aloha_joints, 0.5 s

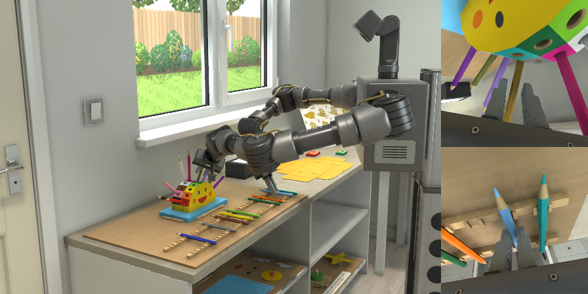R joints 88 32 -114 91 -70 27 -9, 435 -234 33, -46 19 -87, -38 -92 0, 9. L joints 72 6 -75 65 -38 -15 44, 707 -101 143, 46 -65 -60, 88 26 39, 22. Torso joints 670. Base. Camera 284 1664 614, 19 -96 -20, -98 -19 -2
[1.257, 0.113, -1.306, 1.134, -0.670, -0.254, 0.771, 0.20, 1.537, 0.556, -1.993, 1.594, -1.213, 0.476, -0.163, 0.08, 0.670, 0.000, 0.000, 0.000]

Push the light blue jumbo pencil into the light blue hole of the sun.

[1.255, 0.274, -1.247, 1.484, -0.923, -0.396, 1.129, 0.20, 1.624, 0.669, -1.897, 1.831, -1.152, 0.239, -0.003, 0.00, 0.671, 0.000, 0.000, 0.000]
